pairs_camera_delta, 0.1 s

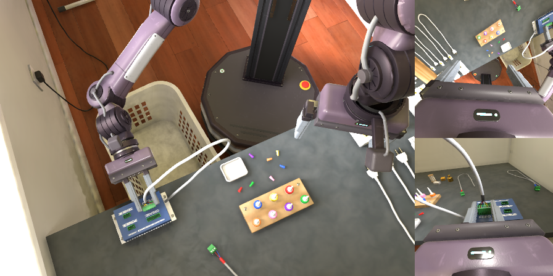R -140 153 837, 41 90 -14, -91 39 -14, 30. L 210 -1 582, 0 37 93, -98 -18 8, 110. Camera 1652, 0 -37 -93

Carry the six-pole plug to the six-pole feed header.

R: position x=-4 y=+3 z=+10 rotation rx=+2.3 ry=+1.7 rz=-0.1 grip=-29 | L: position x=+0 y=+1 z=+0 rotation rx=+0.1 ry=+0.0 rz=-0.1
